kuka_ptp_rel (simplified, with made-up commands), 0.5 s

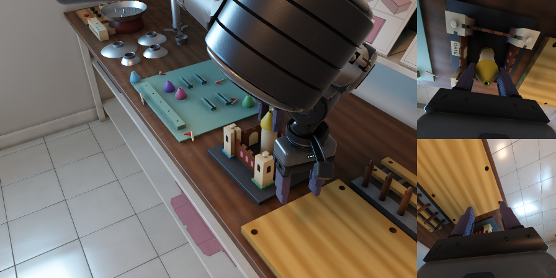R joints 71 72 -107 122 -62 -23 40, 301 -340 222, 0 0 -100, -99 -11 0, 57. L joints 65 7 -107 86 -68 -24 9, 353 -5 144, 0 0 -100, 36 -93 0, 50. Torso joints 706. Base. Camera 67 -816 748, 11 78 -61, 98 -17 -4

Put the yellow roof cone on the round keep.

L: PTP_REL {A1 -0.13, A2 0.09, A3 -0.09, A4 -0.03, A5 0.33, A6 -0.13, A7 -0.20}
L: GRIP(73.8)
